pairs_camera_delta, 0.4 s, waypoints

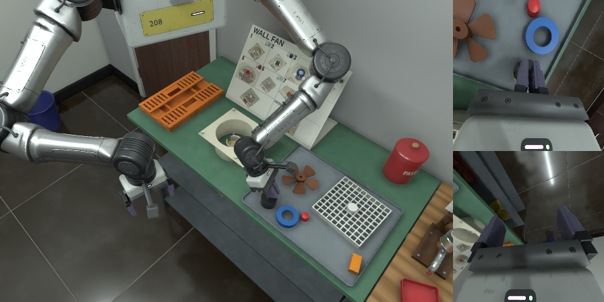R -193 119 845, 2 64 77, -84 43 -33, 94. L 143 129 1040, 46 73 50, -47 68 -56, 6. Base. Camera 958, 0 -63 -77

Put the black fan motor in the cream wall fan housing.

L: position x=-7 y=-44 z=-29 rotation rx=+0.1 ry=-0.5 rz=-0.5 grip=-3
